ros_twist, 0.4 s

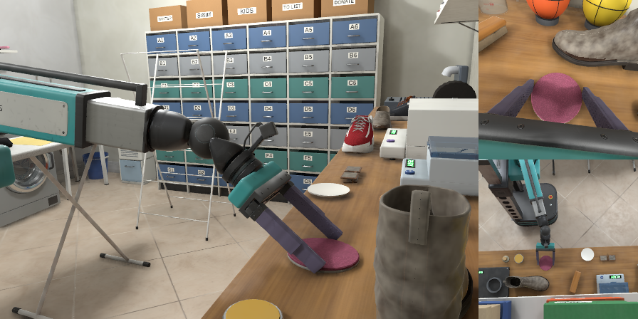R 176 -794 898, -5 -78 -63, -100 6 0, 104. Camera -414 -910 1191, 89 40 -24, 40 -92 -4

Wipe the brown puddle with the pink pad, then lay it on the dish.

twist: {linear: {x: 0.013, y: 0.014, z: 0.000}, angular: {x: 0.00, y: 0.00, z: 0.00}}
gripper: {position: 0.097}
